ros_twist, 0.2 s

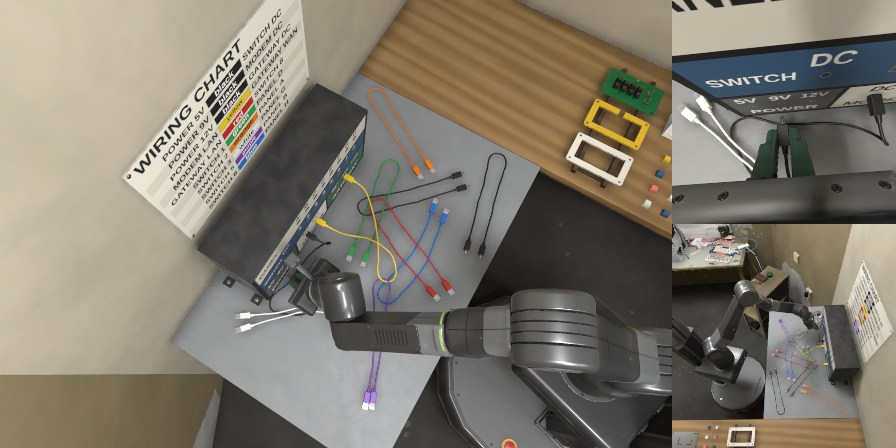R 645 370 830, 50 14 -86, 26 -97 0, 12. Base. Camera 436 434 1878, 23 -20 -95, -68 -73 -1

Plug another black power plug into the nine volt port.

twist: {linear: {x: 0.022, y: 0.007, z: -0.005}, angular: {x: 0.00, y: 0.00, z: 0.00}}
gripper: {position: 0.000}
cmd_vel: {linear: {x: 0.000, y: 0.000}, angular: {z: 0.00}}
